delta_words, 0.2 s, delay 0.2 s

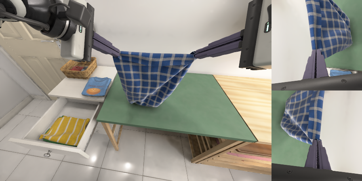R 212 144 311, -24 63 74, 9 -74 66, 2. L -75 158 354, 44 63 64, -10 74 -66, 2. Base. Head 0 45. Camera 1341, 0 71 71, 100 0 0

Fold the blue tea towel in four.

R right 0 tipaway 0 close 2 L right 0 tipaway 0 close 1 B500500500 E500500
